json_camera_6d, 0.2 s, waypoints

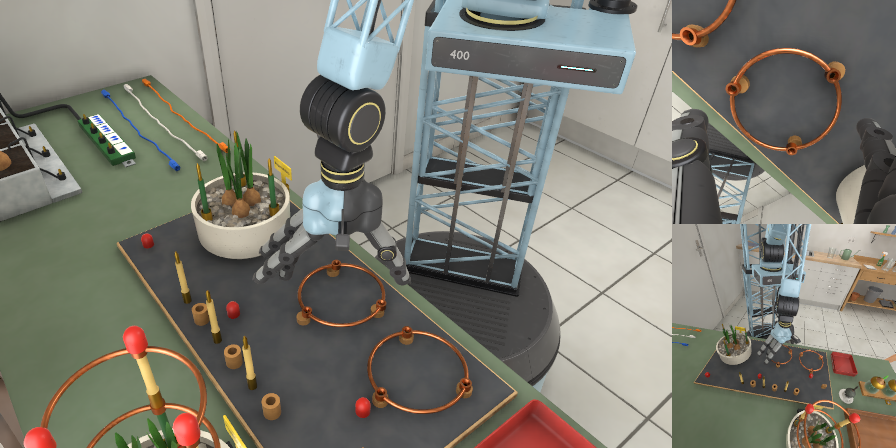R 11 74 888, 1 78 63, -100 -3 5, 152, tips 0 -93 176, 30 124 157, 0 91 178, -30 124 157. Camera 684, -1 -78 -62
{"arm": {"position": [0.011, 0.074, 0.888], "rotation": [-0.061, 0.628, -0.776, -0.998, -0.031, 0.053], "gripper": 0.152, "thumb": [0.000, -0.093, 0.176], "index": [0.030, 0.124, 0.157], "middle": [0.000, 0.091, 0.178], "ring": [-0.030, 0.124, 0.157]}}

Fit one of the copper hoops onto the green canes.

{"arm": {"position": [0.010, 0.081, 0.892], "rotation": [-0.050, 0.622, -0.781, -0.999, -0.032, 0.038], "gripper": 0.152, "thumb": [0.000, -0.093, 0.176], "index": [0.030, 0.124, 0.158], "middle": [0.000, 0.090, 0.179], "ring": [-0.030, 0.124, 0.157]}}
